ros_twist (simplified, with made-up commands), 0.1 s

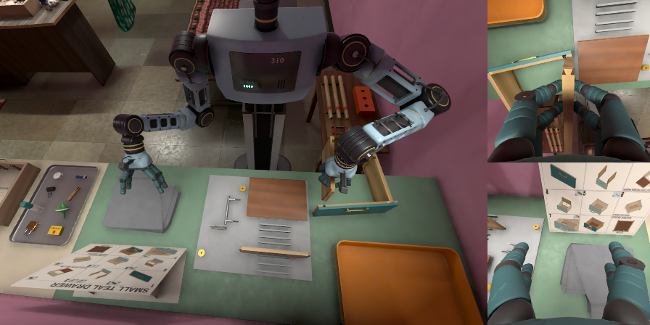R 411 -400 260, 64 6 -77, 9 -100 0, 112, tips 19 -66 131, 19 66 131, -19 66 131, -19 -66 131. L 346 238 260, 0 1 -100, -10 -99 -1, 7, tips 18 11 130, 19 -12 131, -19 -12 131, -19 12 130. Base. Camera 660 11 947, -47 -9 -88, -8 99 -6

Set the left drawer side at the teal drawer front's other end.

right_twist: {linear: {x: 0.000, y: 0.000, z: 0.000}, angular: {x: 0.00, y: 0.00, z: 0.00}}
right_gripper: {position: 0.112}
right_thumb: {thumb_x: 0.000, thumb_y: 0.000, thumb_z: 0.000}
right_index: {index_x: 0.000, index_y: 0.000, index_z: 0.000}
right_middle: {middle_x: 0.000, middle_y: 0.000, middle_z: 0.000}
right_ring: {ring_x: 0.000, ring_y: 0.000, ring_z: 0.000}
left_twist: {linear: {x: -0.013, y: 0.012, z: -0.101}, angular: {x: 0.02, y: 0.01, z: 0.37}}
left_gripper: {position: 0.000}
left_thumb: {thumb_x: 0.000, thumb_y: 0.000, thumb_z: 0.000}
left_index: {index_x: 0.000, index_y: 0.000, index_z: 0.000}
left_middle: {middle_x: 0.000, middle_y: 0.000, middle_z: 0.000}
left_ring: {ring_x: 0.000, ring_y: 0.000, ring_z: 0.000}
cmd_vel: {linear: {x: 0.000, y: 0.000}, angular: {z: 0.00}}
